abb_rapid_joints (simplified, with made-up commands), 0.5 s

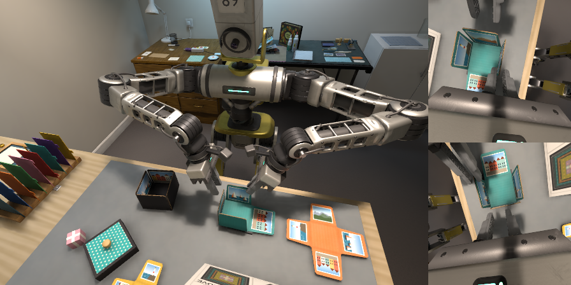R joints 109 27 -102 102 108 -65 -19, 432 -8 124, 7 31 -95, 100 -1 7, 26. L joints 98 53 -97 122 97 -59 -25, 392 91 92, 13 -46 -88, -99 1 -15, 14. Torso joints 370. Base. Camera 771 114 634, -70 -24 -68, -26 96 -7
T_ROB_R: MoveAbsJ [108.5,27.1,-101.6,101.7,107.5,-65.5,-18.6], v10, fine, tool0;
T_ROB_R: g_MoveTo 26.0;
T_ROB_L: MoveAbsJ [98.0,53.2,-96.8,122.3,97.1,-58.6,-25.2], v10, fine, tool0;
T_ROB_L: g_MoveTo 13.8;
Set_torso [370.3];
Set_base [0.0,0.0,0.0];

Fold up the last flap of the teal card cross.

T_ROB_R: MoveAbsJ [107.4,27.8,-103.2,113.1,98.1,-54.0,-7.0], v150, fine, tool0;
T_ROB_L: MoveAbsJ [98.4,55.1,-97.6,113.9,100.9,-68.5,-34.6], v150, fine, tool0;
Set_base [-0.2,0.0,0.0];
